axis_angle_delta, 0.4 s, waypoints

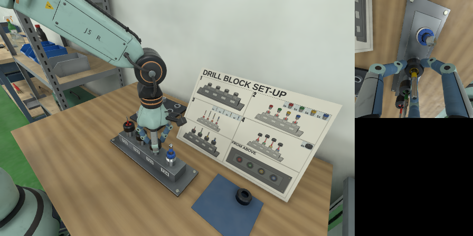R 358 -211 95, -1 1 -100, -97 23 1, 35, tips 0 -25 145, 23 11 146, -22 14 146. Base. Camera 107 -513 481, 62 51 -59, 65 -76 1

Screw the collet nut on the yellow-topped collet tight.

position: 0.0 0.0 0.2; rotation: 0.00 0.00 1.00 3.0; gripper: 4.3; thumb: 0.0 -0.4 0.0; index: 0.3 0.2 0.0; middle: -0.3 0.2 0.0
base: 0.0 0.0 0.0
